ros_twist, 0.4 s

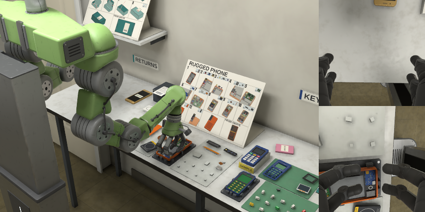R 422 -183 44, -19 -4 -98, -98 0 19, 32, tips 18 -24 130, 18 24 131, -18 24 130, -18 -24 130. L 532 357 164, 0 0 -100, 0 -100 0, 126, tips 18 74 147, 18 -74 147, -18 -74 147, -18 74 147. Base. Camera -617 -1088 1077, 63 59 -50, 66 -75 -3

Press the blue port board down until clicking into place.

right_twist: {linear: {x: 0.008, y: 0.001, z: 0.028}, angular: {x: -0.04, y: -0.07, z: 0.02}}
right_gripper: {position: 0.058}
right_thumb: {thumb_x: 0.000, thumb_y: -0.036, thumb_z: 0.022}
right_index: {index_x: 0.000, index_y: 0.040, index_z: 0.029}
right_middle: {middle_x: 0.000, middle_y: 0.041, middle_z: 0.029}
right_ring: {ring_x: 0.000, ring_y: -0.040, ring_z: 0.029}
left_twist: {linear: {x: 0.000, y: 0.000, z: 0.000}, angular: {x: 0.00, y: 0.00, z: 0.00}}
left_gripper: {position: 0.126}
left_thumb: {thumb_x: 0.000, thumb_y: 0.000, thumb_z: 0.000}
left_index: {index_x: 0.000, index_y: 0.000, index_z: 0.000}
left_middle: {middle_x: 0.000, middle_y: 0.000, middle_z: 0.000}
left_ring: {ring_x: 0.000, ring_y: 0.000, ring_z: 0.000}
cmd_vel: {linear: {x: 0.000, y: 0.000}, angular: {z: 0.000}}
